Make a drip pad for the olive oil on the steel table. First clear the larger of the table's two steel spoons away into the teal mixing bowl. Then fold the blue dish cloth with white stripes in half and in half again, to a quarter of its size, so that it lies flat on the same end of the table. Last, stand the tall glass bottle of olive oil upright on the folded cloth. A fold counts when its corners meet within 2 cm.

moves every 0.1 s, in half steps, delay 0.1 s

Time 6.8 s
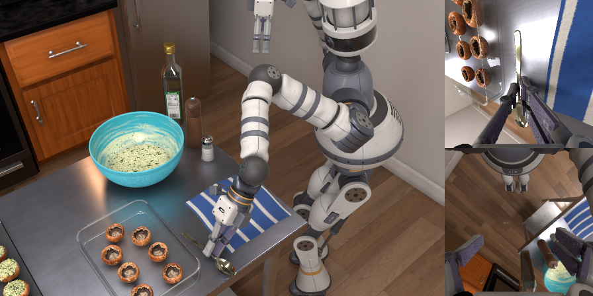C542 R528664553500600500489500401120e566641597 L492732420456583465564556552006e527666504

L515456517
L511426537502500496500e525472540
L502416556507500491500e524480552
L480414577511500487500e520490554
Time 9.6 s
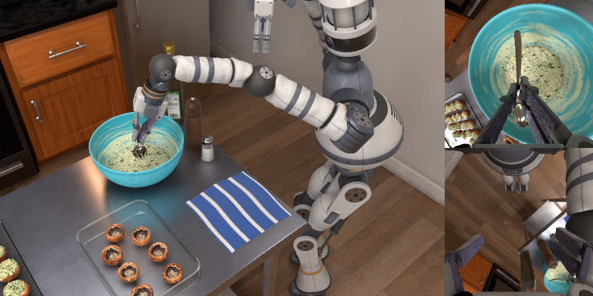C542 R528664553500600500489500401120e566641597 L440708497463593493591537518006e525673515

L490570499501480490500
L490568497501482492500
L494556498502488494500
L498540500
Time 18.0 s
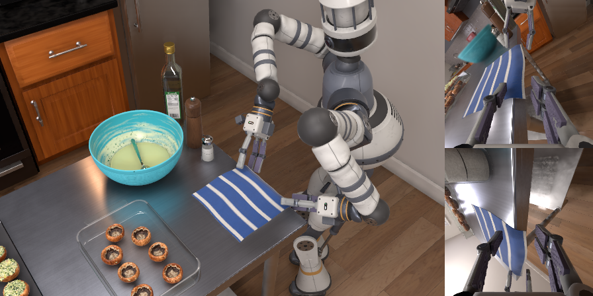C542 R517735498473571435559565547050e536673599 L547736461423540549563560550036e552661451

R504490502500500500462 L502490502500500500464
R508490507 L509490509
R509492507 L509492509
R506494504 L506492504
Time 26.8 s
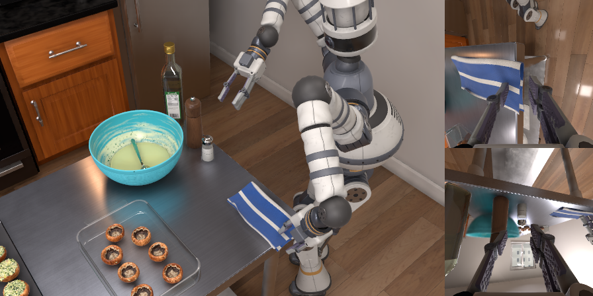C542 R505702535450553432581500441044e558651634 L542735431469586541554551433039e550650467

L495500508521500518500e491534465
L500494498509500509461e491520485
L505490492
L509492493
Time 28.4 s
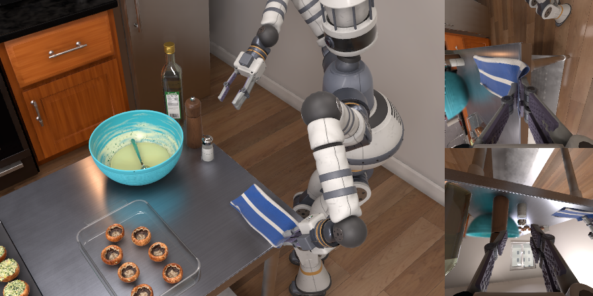C542 R505701535450553432581500441044e558651634 L542734431459575551547566441002e554654457

L498480502489500491500e508474529
L494460506481502484500e477470562
L489444513472502478500e459468593
L482438523468502475500e455470615
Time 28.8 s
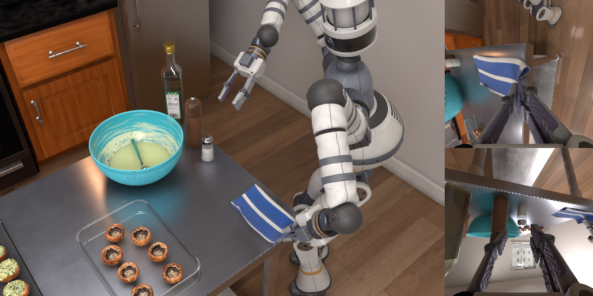C542 R505702535450553432581500441044e558651634 L541729431465582544551557436002e557649462

L475442534464502471500
L466450546464502471500
L460462553466502473500
L455474557470500476500
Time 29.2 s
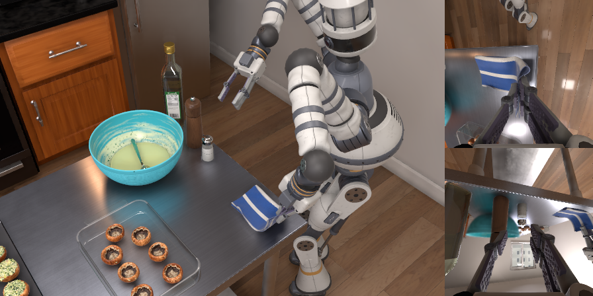C542 R505701535450553432581500441044e558651634 L536718438482596522559528424002e548645488

L455492559474500478500
L453506561477500480500
L455516557483500487500e475546588
L460522553489500491500
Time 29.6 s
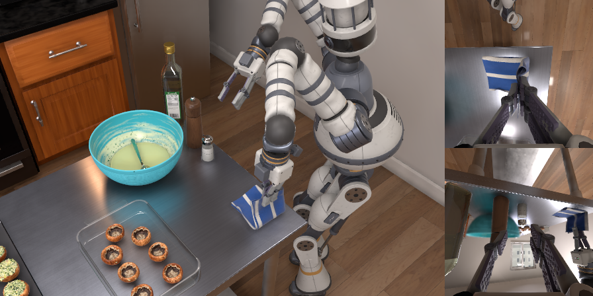C542 R505701535450553432581500441044e558651634 L527716450497600504562505421002e541650512

L466524544494500496500
L475524534
L487514517
L493506508
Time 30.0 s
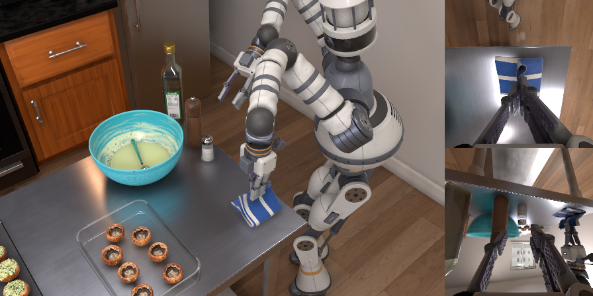C542 R505701535450553432581500441044e558651634 L521721458500600499562499421002e538657523

hold
hold
hold
hold
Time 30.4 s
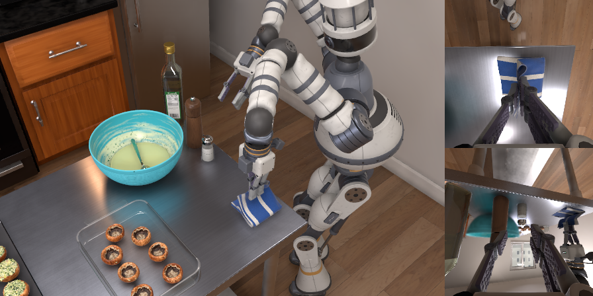C542 R505701535450553432581500441044e558651634 L520721459500600500562500421002e538658524

hold
Le508490499
Le521474490
Le534458481
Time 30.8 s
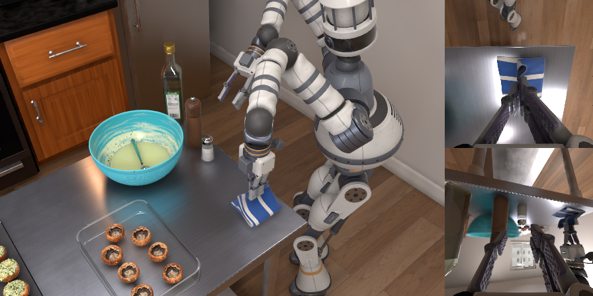C542 R505701535450553432581500441044e558651634 L520721458500600500562500421002e538657523

Le536458479
R498496502 L496504506e533464485
R495500508500498500503 L491520513e514486495
R493498513 L484526519
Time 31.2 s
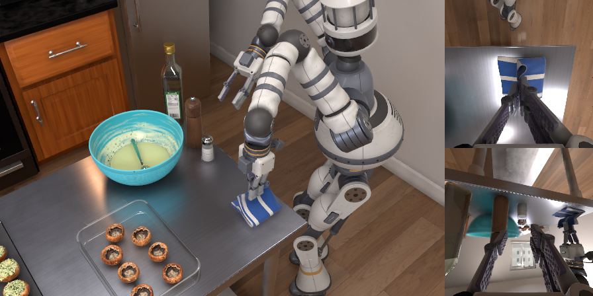C542 R505701535450553432581500441044e558651634 L520722459500600500562500421002e545649520

R489498517498496500504 L484528521500500500528
R488496519498494500500 L489520515
R488496521498494500500 L495510508
R486496523498494502500 L491496513
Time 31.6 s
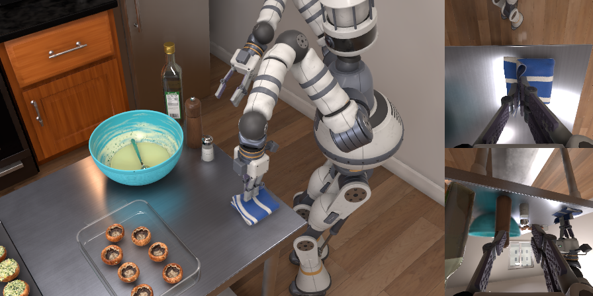C542 R503701538452552429583500444048e559652637 L517727462500600500562500421002e544650521

R484496527498492502503 L482488527
R480494530496490502500 L484484521508500507500
R479494532496490502500 L500482498517500513500
R479494532496490502500 L516492479525500518500
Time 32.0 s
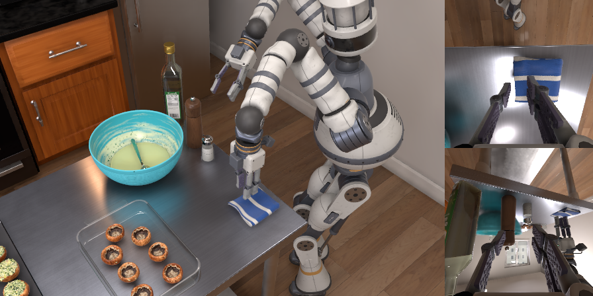C542 R499700544456550426586499448051e557658644 L515725466498600503562503421030e545651523

R479492532498490502504 L520510473523500518500
R477494536498490502500 L514528481515500511500
R477494536496490502500 L507538491
R475494534496490502500 L502534498
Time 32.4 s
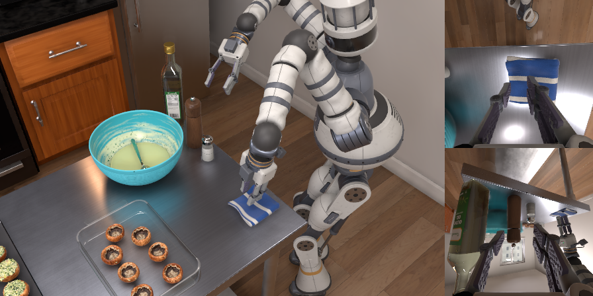C542 R495698551460548422589499454055e554670652 L518727462488598516560520423030e548644511

R475494532496490502505 L500526500500500500500
R476494530496488502500 L491514513
R474496528496490502500 L477506532e494512530
R470498528496490502503 L462506551e492518548
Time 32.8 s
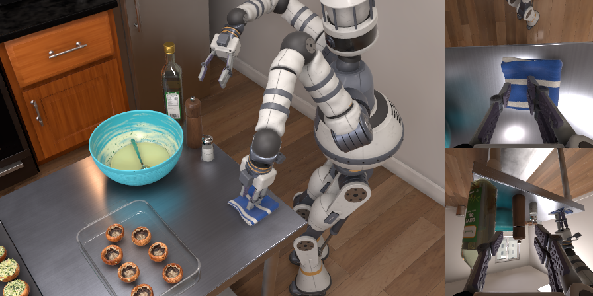C542 R490697557466546418592499461060e552680656 L517731463487598516560520423030e547645509

R468496526498490502506 L455506559
R468492524498490502500 L455506563
R468496520498490502504 L455506563
R465498517496490502500 L455506561
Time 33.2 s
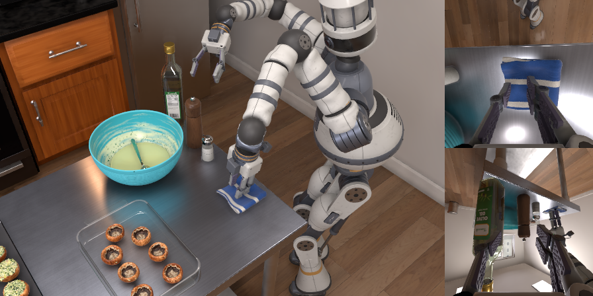C542 R484696562471544415595499468069e549686656 L509731474488598515560519423030e546648518

R463498515496492502504 L457506559e506506527
R463498511496492502500 L471492542e513494511
R463498511498492502504 L484472523
R463502507498492502500 L498446502
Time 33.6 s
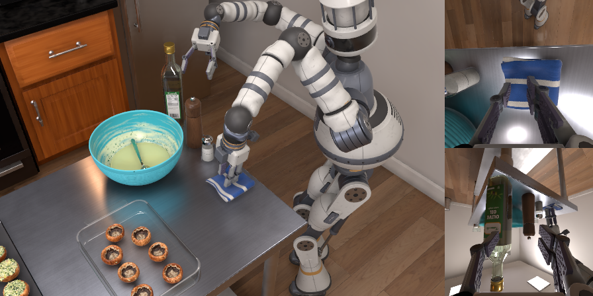C542 R477696565477541412597499474077e545690653 L502730483488598515560519423030e547650524

R463500507496492502503 L507426492
R465500505496494502500 L520420473
R465500505498494502503 L534424453
R468500503498494502500 L550444428
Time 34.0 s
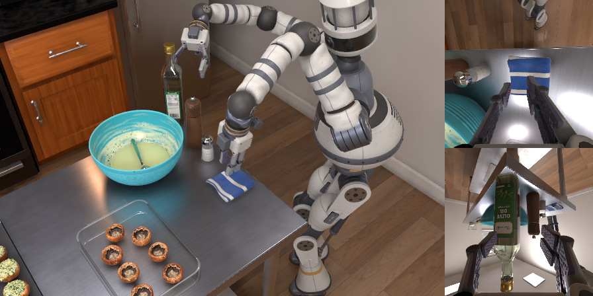C542 R470696567482539410598499480084e540692647 L504716480487598516560520423030e552646523

R470500504 L565466411e516474445
R476500504498496500500 L572484401e496488450
R480500502500496502503 L574490397e471506456
R482500501500496502500 L574492396e459514455
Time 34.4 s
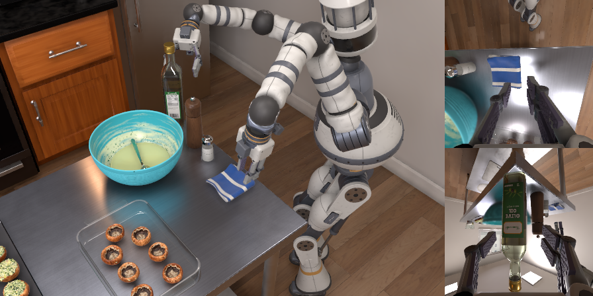C542 R465696568485538409599499484087e536692639 L517709463487598517560521423030e555641514

R486502501500498500500 L572494399e454520446
R490500501 L563492411e458520445
L552494428e468518449
L534498454e483510467
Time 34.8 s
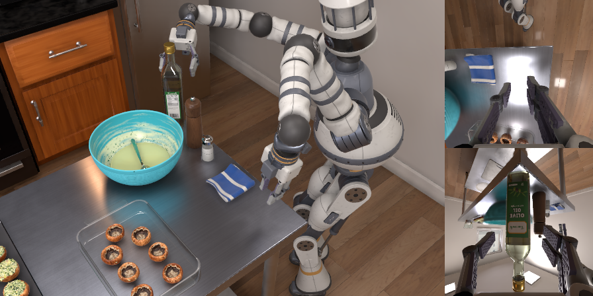C542 R462696568487538408599500485087e534692634 L530707445487598517560522423030e548643503

hold
L504500496
hold
R500500500
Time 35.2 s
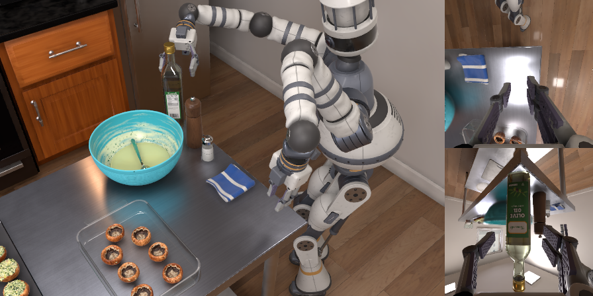C542 R462696568486538408599500485087e534692634 L533707441487598516560521423030e546644498

R500500498 L495502508500500500497
R498502494 L484508531502500502497
R497506486 L471516558504500504500
R496510478 L460522581506500504500
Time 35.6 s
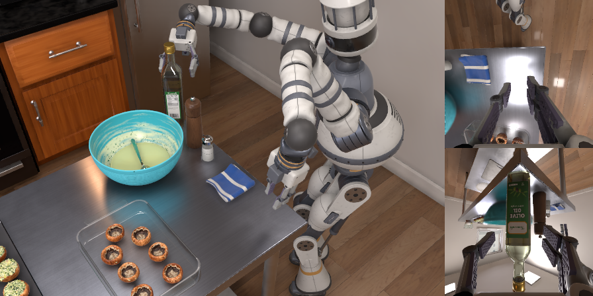C542 R462697567486538408599500485087e534692634 L531708444487598517560521423030e546645500

R496512472 L455524593508498505496e492518572
R496512470 L452526599509498507500e494522574
R496512472 L457524587509500507500e501518564
R499508482 L474514554e516498531
